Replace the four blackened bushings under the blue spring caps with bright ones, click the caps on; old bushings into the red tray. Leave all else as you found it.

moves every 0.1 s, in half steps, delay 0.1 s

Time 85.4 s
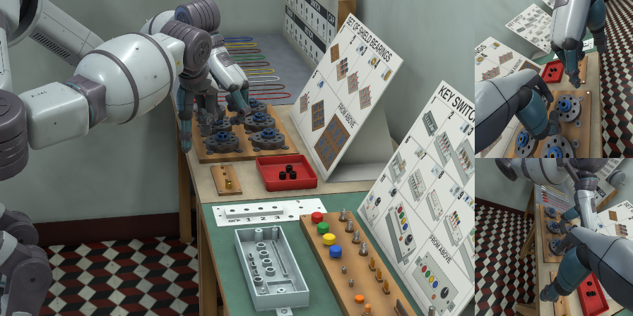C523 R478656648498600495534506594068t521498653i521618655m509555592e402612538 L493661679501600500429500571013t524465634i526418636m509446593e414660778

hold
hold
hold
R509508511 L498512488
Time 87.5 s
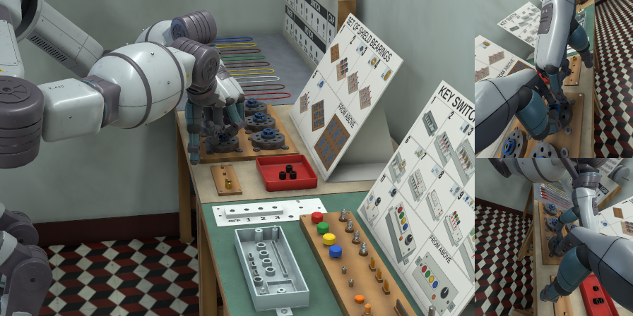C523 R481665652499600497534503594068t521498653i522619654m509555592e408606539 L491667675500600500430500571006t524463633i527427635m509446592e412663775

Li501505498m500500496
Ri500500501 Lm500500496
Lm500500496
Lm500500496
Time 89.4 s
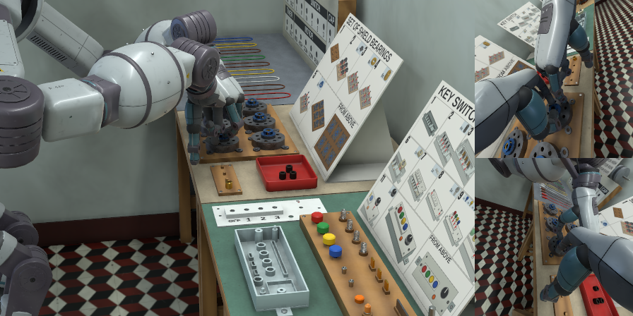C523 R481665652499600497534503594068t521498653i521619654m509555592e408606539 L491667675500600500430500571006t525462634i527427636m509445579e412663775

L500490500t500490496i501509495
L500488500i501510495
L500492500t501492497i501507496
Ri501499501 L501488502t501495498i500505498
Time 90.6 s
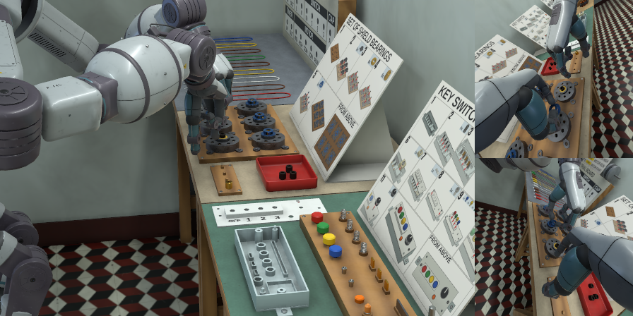C523 R482659654499600497542503591048t522510653i522604654m509555592e408607539 L484659696501600500430501571006t524462634i527427636m509445579e407663789

R527490545502510499500t502510483i503491484 L485502551t501490496i501509495
R528500547502510499500t502507485i503492487 L491502536t501493497i501506497
R525504544502512499500t501507491i502491493 L494500518t501494497i501505497
R524504540503512497500t500508496i501490498 Lt501495498
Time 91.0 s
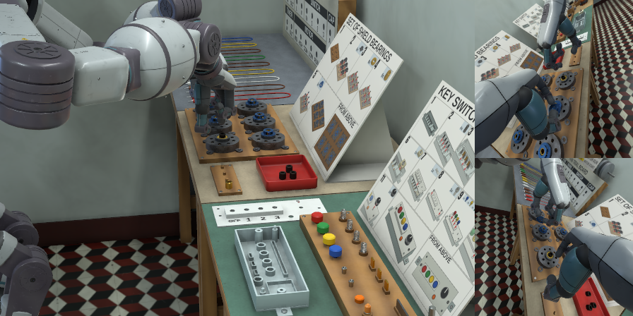C523 R488657663499600497549503587030t524523635i525591636m509555592e421592541 L481659706500600500430500571006t524462634i527427636m509445579e401663798

R518504535503510497500t500510499i501489500
R515504529503510497500t500508500i500495500 L502500499
R512504521503510497500i500496500 Li501504498
R510502515503510500500t500506500i500497500
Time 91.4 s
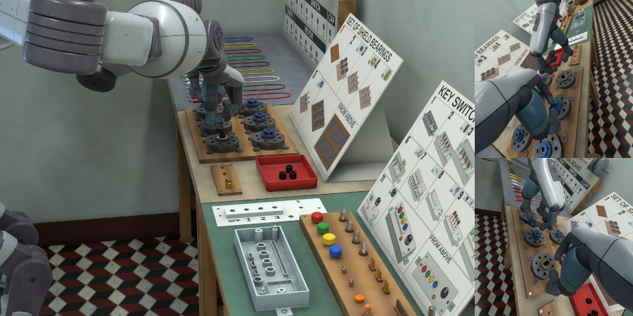C523 R492658670500600499557501582013t524534633i526581635m509555592e434571548 L481659706500600500430500571006t524462634i527427635m509445579e400663798

R505500509t500496500i500498500 L500500500
R501500502502502499500t501500498i501495498m500500498
Rt500499500i500499500m500500501
Rt500503500
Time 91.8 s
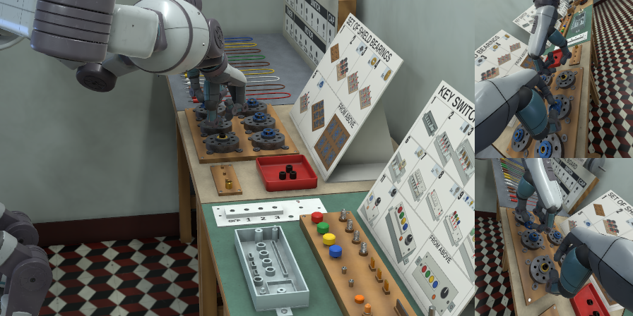C523 R492658671500600500559500581011t524534633i526577634m509555591e436570549 L481659706500600500430500571006t524462634i527427635m509445579e400663798

Rt500504501
Rt500502499i500498499m500500499
R498506507t500501500i500501500m499500500
R493512513i500499500
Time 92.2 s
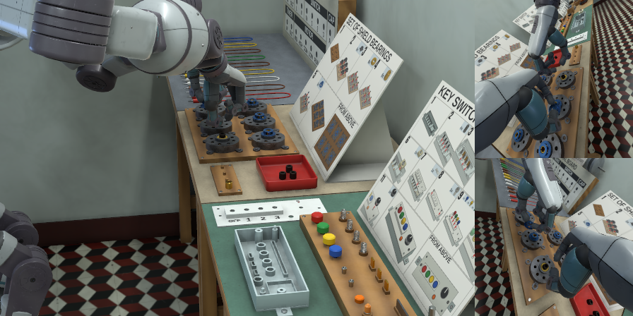C523 R492658671500600500559500581008t524537633i526577635m509555593e435570549 L481659706500600500430500571006t524462634i527427635m509445579e400663798

R491524518t500503499i500498499m500500499e525484518 Li500503499m500500501
R493536513t500501500i500501500m501500500 Lt501496498
R496538508t500501500 Lm500500502
R498530501m500500501
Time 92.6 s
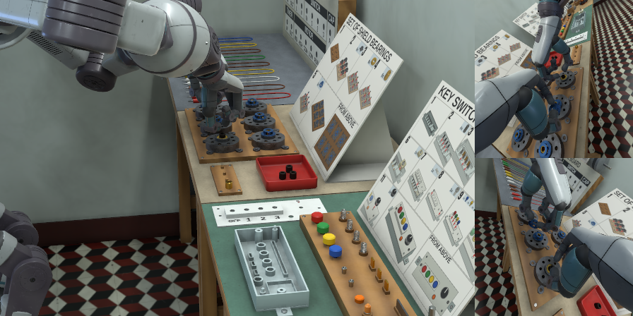C523 R491664675500600500559500581006t524539633i526577634m509554592e440567552 L481659706500600500430500571006t524462634i527426636m509445580e400663798

R499518498 Lm500500502
R499508498
hold
hold
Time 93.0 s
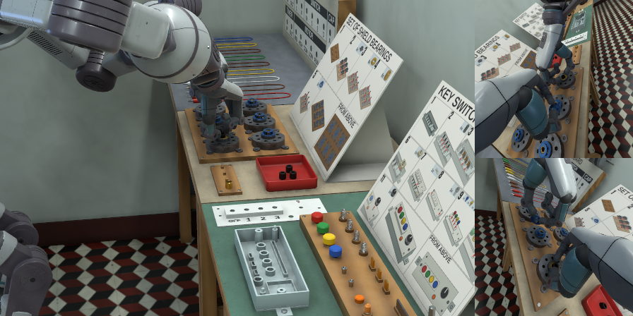C523 R491668674500600500559500581007t524539633i526578635m509554593e442567554 L481659706500600500430500571006t525462634i527426636m509445582e400663798

Rt500503500i500497500
Rt500505500i500496500
hold
Rt500503500i501496500
Rt500502500i501496500
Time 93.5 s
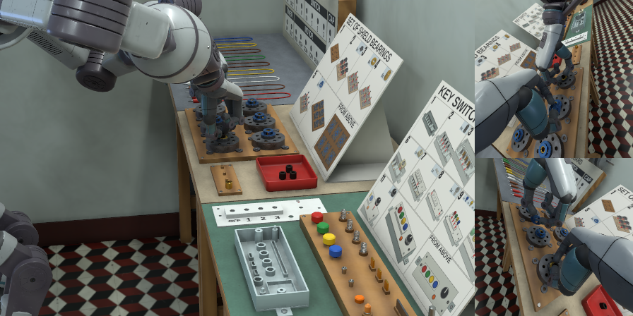C523 R491668675500600500559500581001t524543633i527574635m509554593e442567554 L481659706500600500430500571006t525462634i527426636m509445582e400663798

Rt500497500i501496500
Rt500500499i500499499
Rt500503498i500498498m500500497
Rt500507497i500497498m500499496
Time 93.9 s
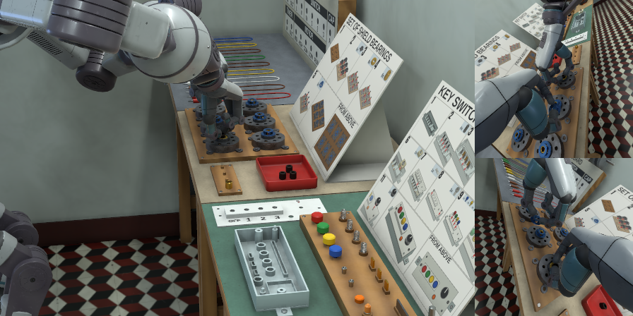C523 R491668675500600500559500581001t524542633i527572635m509554593e442567554 L481659706500600500430500571006t525462634i527426636m509445582e400663798

Rt501506498
Rt501506498i501495498m500500496
Rt501506498m500500496
Rm500500496
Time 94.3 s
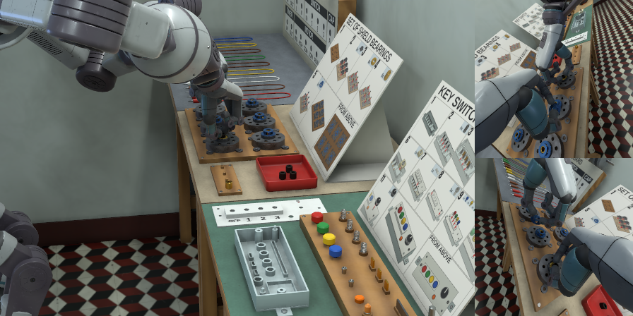C523 R491668675500600500559500581000t524543633i527573635m509554588e442567554 L481659706500600500430500571006t525462634i527426636m509445582e400663798

Rm500500496
hold
Ri501494497m500500496
hold
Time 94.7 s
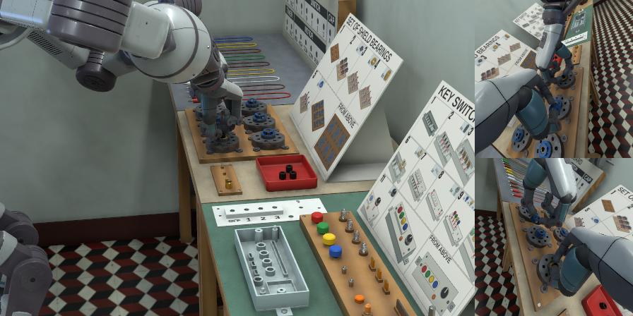C523 R491668675500600500559500581000t524543633i527573635m509554583e442567554 L481659706500600500430500571006t525462634i527426636m509445582e400663798

Rm500501497
L500498500
hold
hold
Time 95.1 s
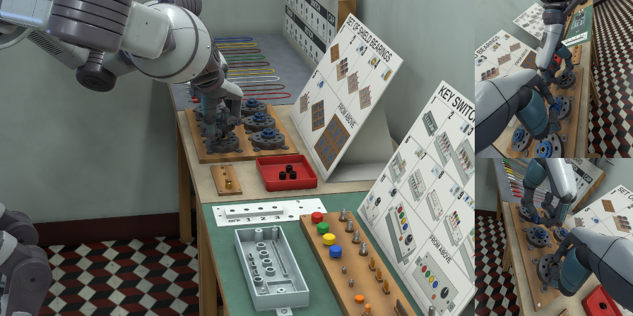C523 R491668675500600500559500581000t524543633i527573635m509555580e442567554 L481659706500600500430500571006t525462634i527426636m509445582e400663798

hold
R500498500m500501499
R500494500
R500488500
R502484499
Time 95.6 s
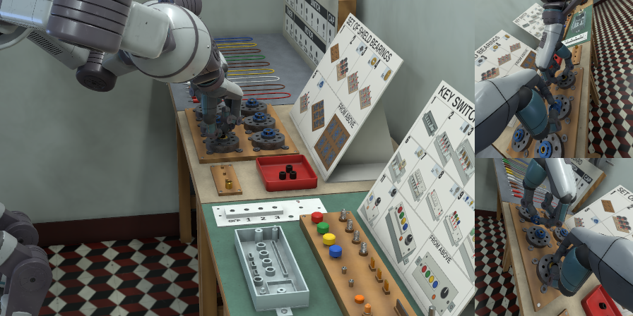C523 R491667675500600500559500581001t524543633i527573635m509556579e442567553 L481659706500600500430500571006t525462634i527426636m509445582e400663798

R506476495
R514470489
R532474469
R549482450
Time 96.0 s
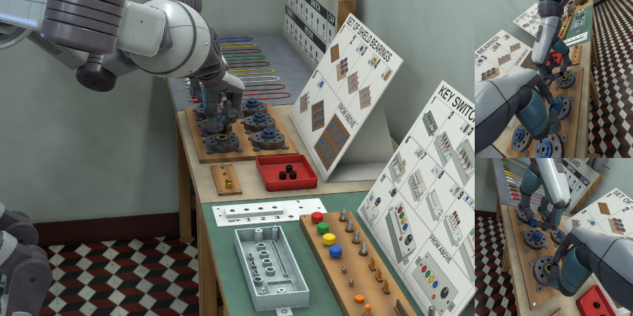C523 R493661673500600500559500581001t524543633i527573635m509556579e437569550 L481659706500600500430500571006t525462634i527426636m509445582e400663798

R562492434
R570496428
R573500425
R575502427
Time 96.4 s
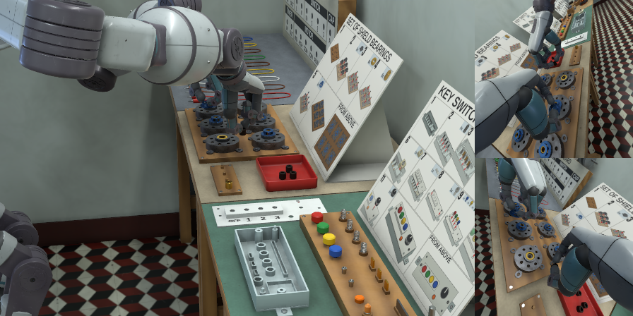C523 R504660661500600500559500581001t524543633i527573635m509556579e431576546 L481659706500600500430500571006t525462634i527426636m509445582e400663798

R571512429
R565522434
R546542452
R527558473e524476511
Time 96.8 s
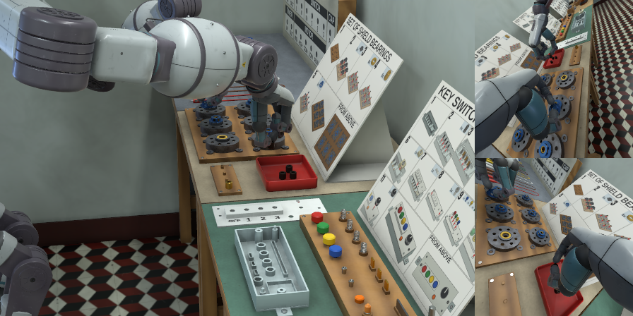C523 R519662646500600501559500581001t524543633i527573635m509556579e429579544 L481659706500600500430500571006t525462634i527426636m509445582e400663798

R511556488
R503542497t501505498i501496498
R500520500t500502499i500498499
Rt500499500i500501500
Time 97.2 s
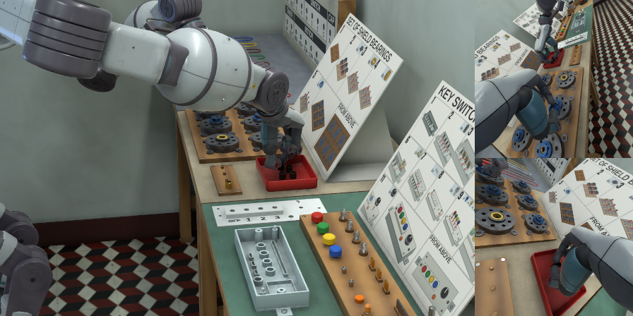C523 R523673642499600500559500581001t524543633i527573635m509556579e434574547 L481659706500600500430500571006t525462634i527426636m509445582e401663798

hold
Rt500498500
Rt500497500i499504500m500499504
Rt500497500i499504500m500498508
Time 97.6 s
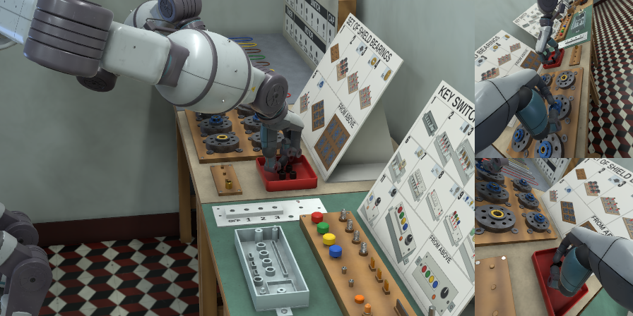C523 R523674642500600500559500581003t524542633i527574635m509556579e434574548 L481659706500600500430500571006t525462634i527426636m509445582e401663798

Rm500498509
Rm500500509
Rt500499500
Rm500500504
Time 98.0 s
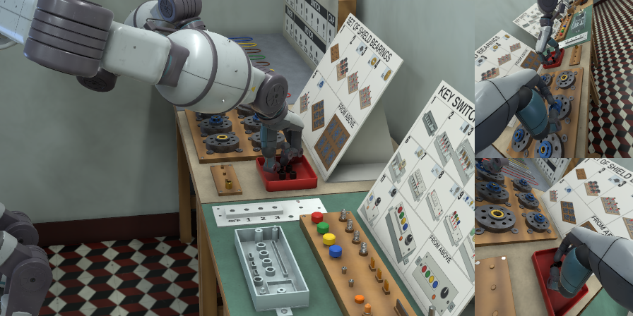C523 R523674642500600500559500581006t524539633i526577635m509554589e434574548 L481659706500600500430500571006t525462634i527426636m509445582e401663798

Rm500500502
hold
hold
R499480498
R495462497
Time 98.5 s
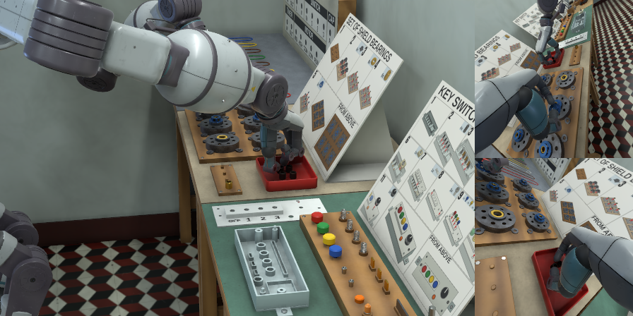C523 R523673642500600500559500581007t524539633i526577635m509554593e434574548 L481659706500600500430500571006t525462634i527426636m509445582e401663798

R479460484
R464472468e421610463
R452480457e412608468 L499500498
R438490442e396596471
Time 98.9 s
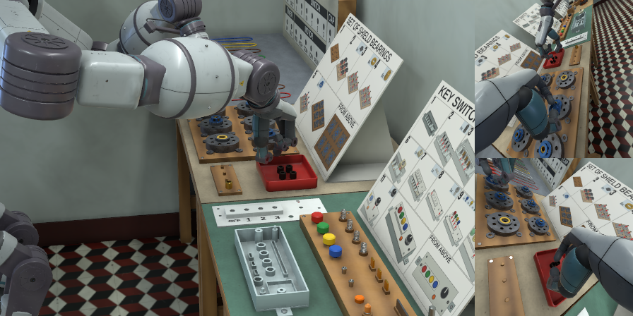C523 R517666637500600500559500581007t524539633i526577635m509554593e423589542 L481659706500600500430500571006t525462634i527426636m509445582e400663798

R426500434e382594475 Lt500497499i501504498m500500501
R425506432e387580484
R435504442e404564493
R452504457e431540497
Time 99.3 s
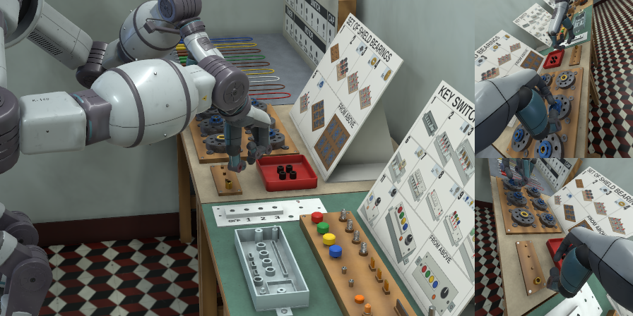C523 R501666623501600501559499581007t524539633i526577635m509554593e394612536 L481659706500600500430500571006t524462634i527427636m509445583e400663798

R468504470
R485504484
hold
R500500500498500501500
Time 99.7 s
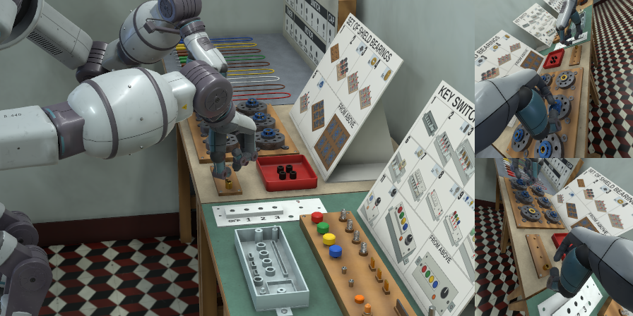C523 R497666619500600500559499581007t524539633i526577635m509554593e388616536 L481659706500600500430500571006t524462634i527427636m509445583e400663798

hold
R497502503
R490514510
R487528516
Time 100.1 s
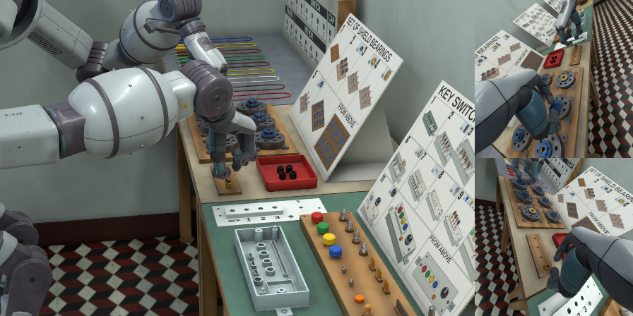C523 R496666619500600500559500581007t524539633i526577635m509554593e388615536 L481659706500600500430500571006t524462634i527427636m509445583e400663798

R492534512
R497530505
R498518501
hold
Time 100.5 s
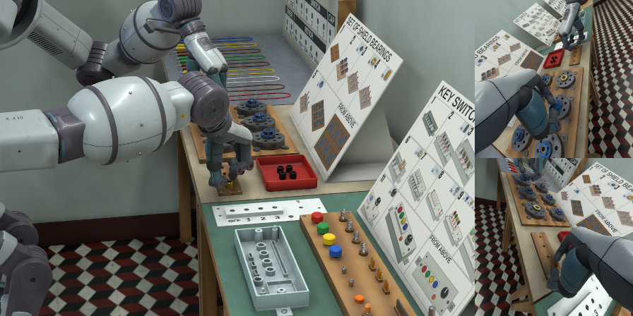C523 R495673621500600500559500581007t524539633i526577635m509554593e388616537 L481659706500600500430500571006t524462634i527427636m509445583e400663798

hold
Rt500502500i500498500
Rt500505500i501495500
hold
Rt500504500i501495500
Rt500503500i500495500
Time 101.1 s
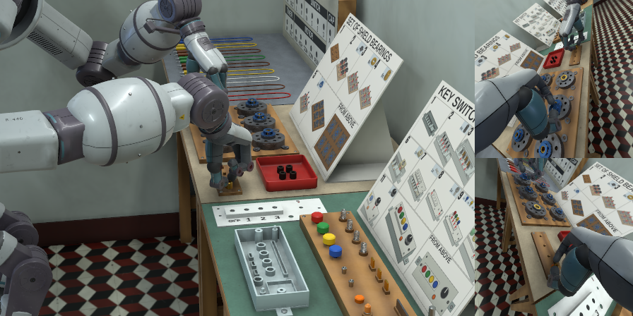C523 R495673621500600500559500581001t524543633i527574635m509554593e388616537 L481659706500600500430500571006t524462634i527427636m509445583e400663798

Rt500499500i500499500
Rt500501498i500497498m500500499
Rt501504497i501495496m500499496
Rt501505497
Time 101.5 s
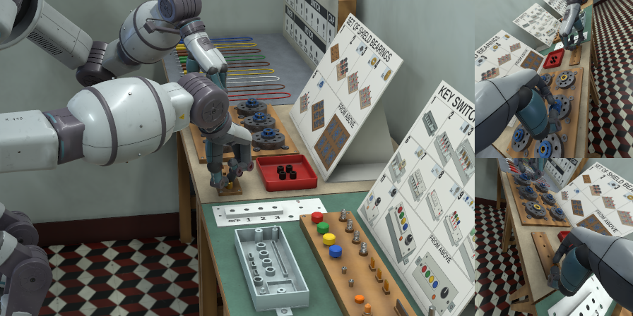C523 R495673621500600500559500581001t524542633i527572635m509554592e388616537 L481659706500600500430500571006t524462634i527427636m509445583e400663798

Rt501507497i501494497m500500496
Rm500500496
Rm500500496
Rm500500496
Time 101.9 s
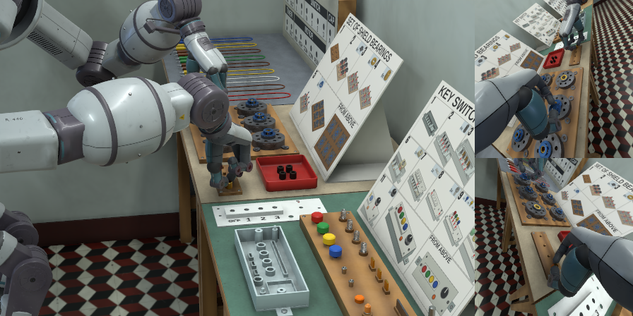C523 R495673621500600500559500581000t524542633i527572635m509554587e388616537 L481659706500600500430500571006t524462634i527427636m509445583e400663798

hold
R500496500m500500496
R500492500
R500488500
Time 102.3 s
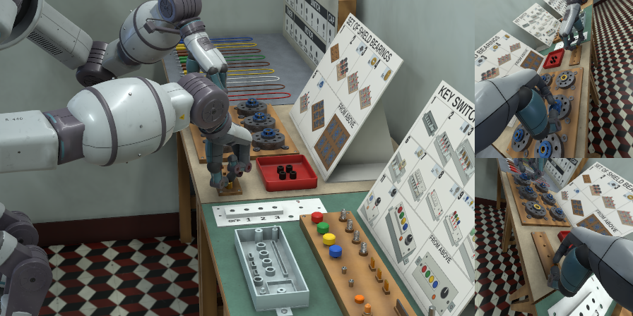C523 R495673621500600500559500581000t524542633i527572635m509554582e388616537 L481659706500600500430500571006t524462634i527427636m509445583e400663798

R500482500m500501498
R501472502
R500460510
R498450532m500501499
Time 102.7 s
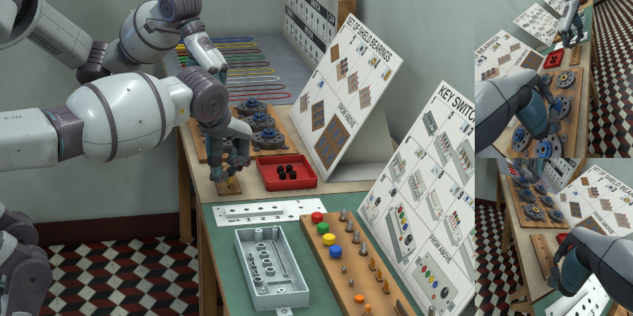C523 R495669621500600500559500581001t524542633i527572635m509555580e388616537 L481659706500600500430500571006t524462634i527427636m509445583e400663798

R495448561
R494466585e558458499
R493486603e575444501
R491500610e587434506
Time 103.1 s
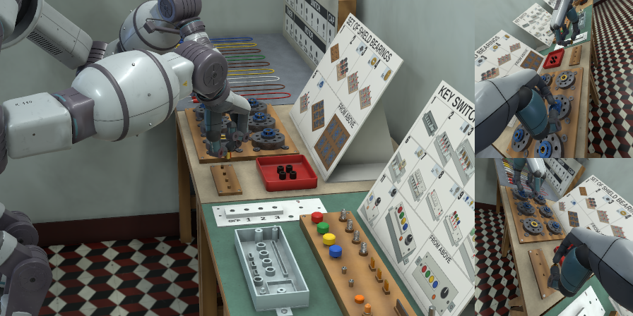C523 R494659633500600500559500581001t524542633i527572635m509556579e396611536 L481659706500600500430500571006t524462634i527427636m509445583e400663798

R491502610e595422513 Le502496506
R492502604e599410520
R491502600e606396532
R493506593
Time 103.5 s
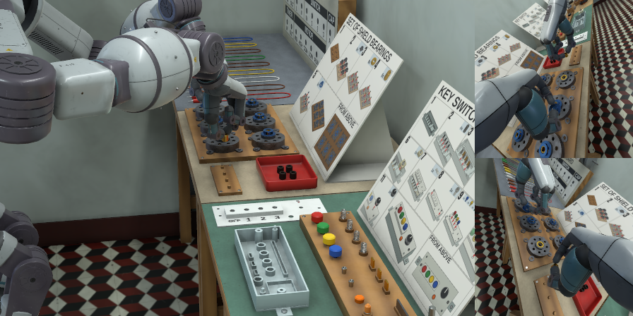C523 R492659658500600499559501581001t524542633i527572635m509556579e422587541 L481659706500600500430500571006t524462634i527427636m509445583e401662799

R493514583
R497520559
R496526537
R497518515
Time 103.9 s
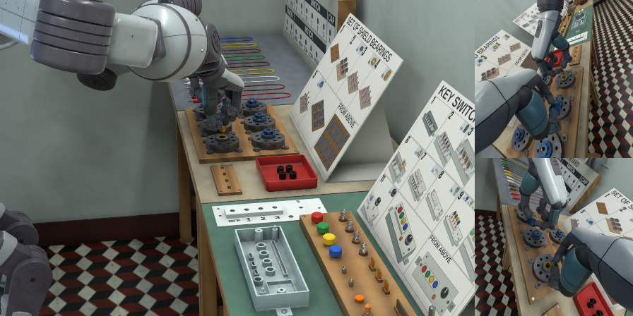C523 R491663674500600499559501581001t524542633i527572635m509556579e439570551 L481659706500600500430500571006t524462634i527427636m509445583e401662799

hold
hold
hold
R501506502
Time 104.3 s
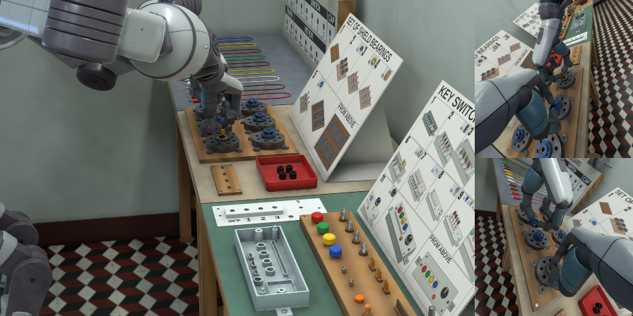C523 R491664675500600500559500581001t524542633i527572635m509556579e440570552 L481659706500600500430500571006t524462634i527427636m509445583e401662799

R501510502
R500512500
R499512498
R499512498
